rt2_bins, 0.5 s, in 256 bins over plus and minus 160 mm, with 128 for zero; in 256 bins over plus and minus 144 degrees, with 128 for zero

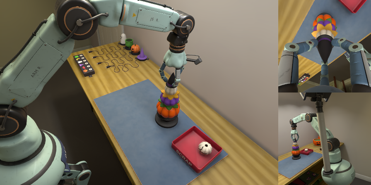R 586 -77 277, 0 -1 -100, -99 -15 0, 38, tips 0 -26 146, 23 14 147, -24 14 147. Base. Camera 147 -530 746, 38 65 -66, 86 -51 -1

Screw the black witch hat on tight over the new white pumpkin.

0 128 128 128 128 128 180 180 128 126 128 129 129 128 127 129 128 128 128 128
